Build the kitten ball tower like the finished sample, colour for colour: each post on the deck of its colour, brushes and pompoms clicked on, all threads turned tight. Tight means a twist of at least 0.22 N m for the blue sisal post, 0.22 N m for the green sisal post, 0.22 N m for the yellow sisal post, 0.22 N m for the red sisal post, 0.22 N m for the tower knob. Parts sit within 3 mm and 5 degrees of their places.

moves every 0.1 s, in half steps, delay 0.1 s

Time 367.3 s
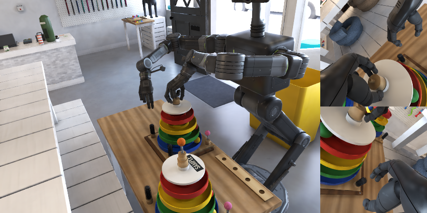C529 R468663554500600500502500400049t515515624i523579625m506579625r490541566l479539560e510601638 L503644526500600500589499545039t515481625i524426626m506426625r490460566l479461559e548582464

L504498497498398500500
L506498497498422500500
L504498499500452500500
L504498499500478498500
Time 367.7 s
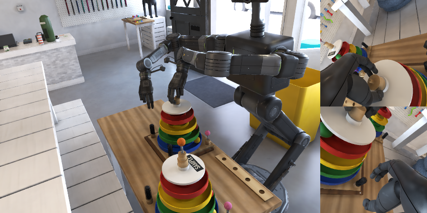C529 R468663554500600500502500400049t515515624i523579625m506579625r490541566l479539560e510601638 L503644525500600500544500590039t515481625i524426626m506426625r490460566l479461559e545586477

hold
L504498499500500500500
hold
Lt500497500i500503500m500502500
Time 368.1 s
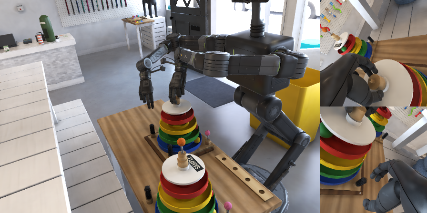C529 R468663553500600500503500400049t515515624i523579625m506579625r490541566l479539560e510601638 L503644525501600500539500592039t515481625i524426626m506426625r490460566l479461559e544586478

L502498500500502500500t500494500i500506500m500505500
L502498500500504500500i500506500
Lt500495500i500506500m500505500
L504498497500506500500t500497499i500502499m500501499
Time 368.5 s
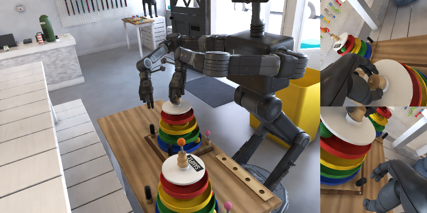C529 R468663554500600500502500400049t515515624i523579625m506579625r490541566l479539560e510601638 L503644526500600500541500591031t515477625i524431626m506430625r490460566l479461559e544586477

L504498499500518500500t500489497i499505498m500504498r500500498l500499499
L502498500500536500500t501481495i499508497m500507497r500500497l501500497
L502498498502562500500t501480494i499510497m500509497r500500497l501500497
L504498497502586500500r500500497l501499497e516508430
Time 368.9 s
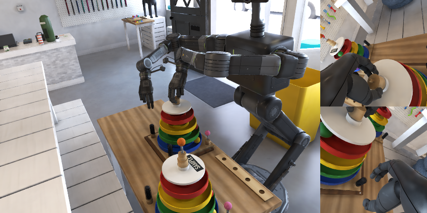C529 R468663554500600500502500400049t515515624i523579625m506579625r490541566l479539560e510601638 L503645526501600500556500583027t516474624i524433625m506431625r490460564l479461557e546585472

L503496495500600502500t500482495r500500497l501500498
L502496498500610502500r500500497l500500498
L502496498500614500500t499482495r500500497l500500498
L502498498502614500500
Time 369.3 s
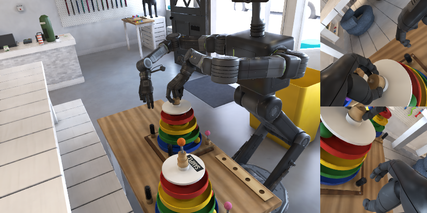C529 R468663553500600500502500400049t515515624i523579625m506579625r490541566l479539560e510601638 L503645526501600499597500526026t517474624i524434624m506432624r490460560l479461554e551587454

L501498496502610500500r500499497l500499498e541514423
L501496496502602502500
L499496496500596502500
L499496496502590500500t498482495i498508499r500499499l500499499
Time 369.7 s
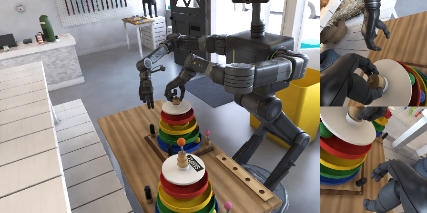C529 R468663554500600500502500400049t515515624i523579625m506579625r490541566l479539560e510601638 L503645526500600499588499453026t517474624i524434624m506432624r490459557l479460552e558590442

L500496498502588500500
L500496498502586500500
L500498498502586500500t497481495i499508498r499499499e488538514
L498498498502590500500
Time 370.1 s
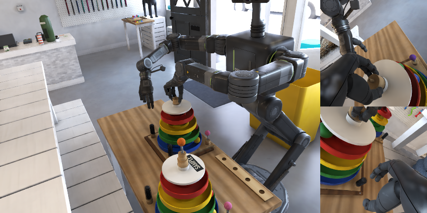C529 R468663553500600500502500400049t515515624i523579625m506579625r490541566l479539560e510601638 L503645526500600499546499411026t517474624i524434625m506432624r490458557l478459551e558598441

L498498498500600500500
L498498498500606500500e456528573
L498498500500610500500
L500498500502612500500e454482602
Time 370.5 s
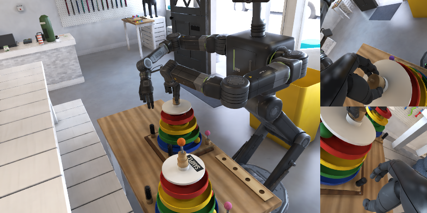C529 R468663553500600500503500400049t515515624i523579625m506579625r490541566l479539560e510602638 L503645525500600499478499402026t517474624i524433625m506432624r490458556l478459551e550604454

L500498500502610500500e459464609
L500498502500596500500
L500496502500574500500t496483494r500499500
L500496502500550500500
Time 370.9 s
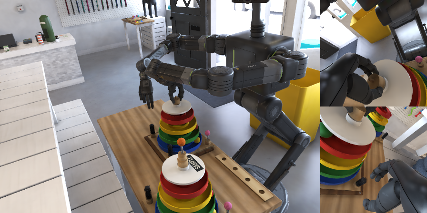C529 R468663553500600500502500400049t515515624i523579625m506579625r490541566l479539560e510601638 L503645525500600500420500440026t517473624i524433625m506431625r490458556l478459551e544599473

L502498502500526500500
hold
hold
L504498499
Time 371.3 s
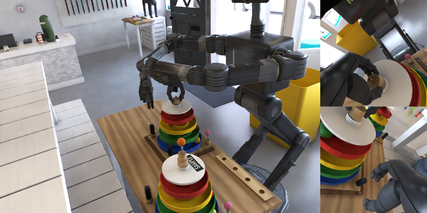C529 R468663553500600500502500400049t515515624i523579625m506579625r490541566l479539560e510601638 L503645525500600501411501454026t516473624i524433625m506431625r490457556l478459551e543599477

hold
hold
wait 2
L504498499
hold
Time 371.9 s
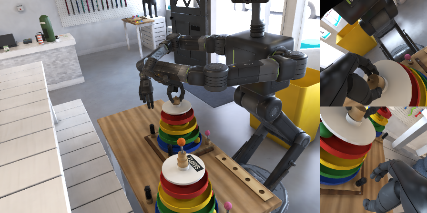C529 R468663553500600500502500400049t515515624i523579625m506579625r490541566l479539560e510601638 L503645525500600501411500454026t515474624i524434625m506431625r490457556l478459551e543599476

hold
hold
L500496502t499489498i499505499m500505499
L501496504498494502500t500498500i500501500m500501500e499490504
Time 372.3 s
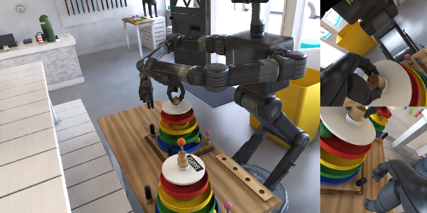C529 R468663553500600500502500400049t515515624i523579625m506579625r490541566l479539560e510601638 L503645525500600501411501454027t515474624i524434625m506431625r490457556l478459551e543599476

L501496504498480502500t500501500i500499500m500499500e502484487
L501498504500460502500t500501500i500499500m500499500
L500498502500432500500t499501500i499498500m500498500
L502498500500408500500t499502500i499499500m500498500
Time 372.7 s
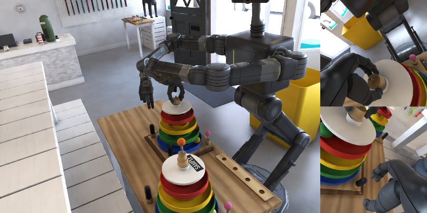C529 R468663554500600500502500400049t515515624i523579625m506579625r490541566l479539560e510601638 L503645526500600500427499432032t515477624i524431626m506429625r490457556l478459551e545598469

L504498497500394500500t500503499i500498499
L506498497500386502500e549486391
L504496497502386502500t500501500i500499500
L504496497502388502500e546444429
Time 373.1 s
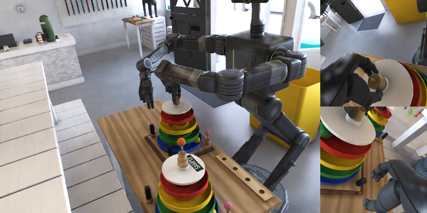C529 R468663553500600500502500400049t515515624i523579625m506579625r490541566l479539560e510601638 L503645525500600499485499401036t515479623i524429625m506427625r490457556l478459551e551598453

L504498499502402502500i500498501r500502503l500500503
L502496502502416502500i500498500m500499500r500503504l500501503
L502496502502424500500t500501500r500502506l501502506e517418505
L502498500500428500500
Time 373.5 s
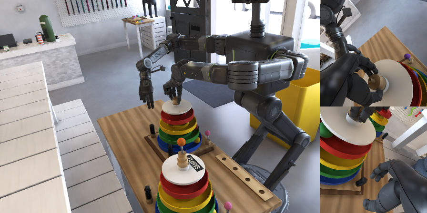C529 R468663554500600500502500400049t515515624i523579625m506579625r490541566l479539560e510601638 L503645526500600500554500416038t515480624i524427625m506427625r490460561l478460555e560581443

L504498499500430500500l500500503e508422531
L504498499500430500500r500500502l500500502e498466523
L504498499500424500500r500500502e486512513
L502498498500408500500r500500502e471542520
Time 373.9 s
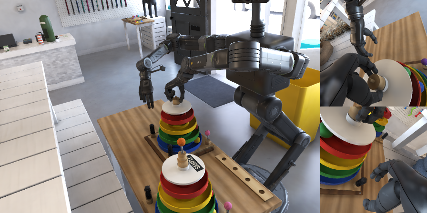C529 R468663554500600500502500400049t515515624i523579625m506579625r490541566l479539560e510601638 L503645526500600499584499446039t514480624i524427625m506426625r490460564l478460558e561571447

L500498498502394502500r500500502l501500501
L500496500500384502500
L500496502500380500500
L502496502498380500500e451544588
